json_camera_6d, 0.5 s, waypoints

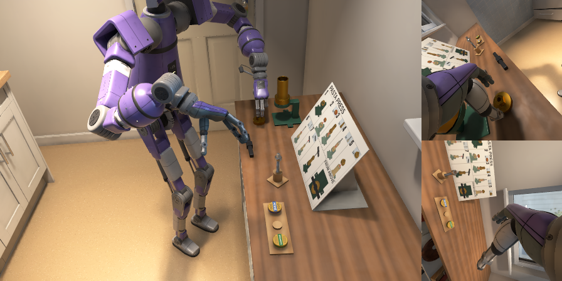R 35 14 1030, 31 95 -9, 93 -28 23, 96, tips 15 -12 123, 21 106 124, 4 106 125, -13 107 122. L 221 -142 1695, 9 79 60, -3 -60 80, 71, tips 15 -3 125, 24 -89 126, 7 -89 126, -10 -40 66. Base. Camera 1014, -9 -79 -61
{"right": {"position": [0.035, 0.014, 1.030], "rotation": [-0.189, 0.152, 0.970, 0.932, -0.284, 0.226], "gripper": 0.096, "thumb": [0.015, -0.012, 0.123], "index": [0.021, 0.106, 0.124], "middle": [0.004, 0.106, 0.125], "ring": [-0.013, 0.107, 0.122]}, "left": {"position": [0.221, -0.142, 1.695], "rotation": [-0.995, 0.091, 0.037, -0.025, -0.605, 0.796], "gripper": 0.071, "thumb": [0.015, -0.003, 0.125], "index": [0.024, -0.089, 0.126], "middle": [0.007, -0.089, 0.126], "ring": [-0.010, -0.040, 0.066]}, "base": [0.000, 0.000, 0.000]}

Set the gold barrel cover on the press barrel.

{"right": {"position": [0.035, 0.014, 1.030], "rotation": [-0.189, 0.152, 0.970, 0.932, -0.284, 0.226], "gripper": 0.096, "thumb": [0.015, -0.012, 0.123], "index": [0.021, 0.106, 0.124], "middle": [0.004, 0.106, 0.125], "ring": [-0.013, 0.107, 0.122]}, "left": {"position": [0.225, -0.100, 1.728], "rotation": [-0.995, 0.092, 0.037, -0.027, -0.611, 0.791], "gripper": 0.070, "thumb": [0.015, -0.004, 0.125], "index": [0.024, -0.089, 0.126], "middle": [0.007, -0.089, 0.126], "ring": [-0.010, -0.040, 0.066]}, "base": [0.000, 0.000, 0.000]}
